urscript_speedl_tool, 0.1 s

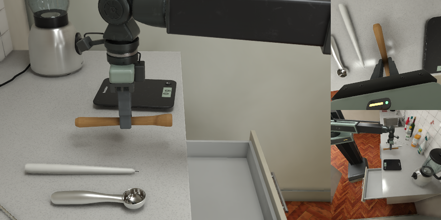R -85 441 734, 0 100 0, -3 0 100, 18. Camera 1418, 0 49 87, 100 -1 0

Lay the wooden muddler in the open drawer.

speedl(in_tool([0.003, 0.001, 0.017, 0.00, 0.00, 0.00]), a=5)
rq_move(232)
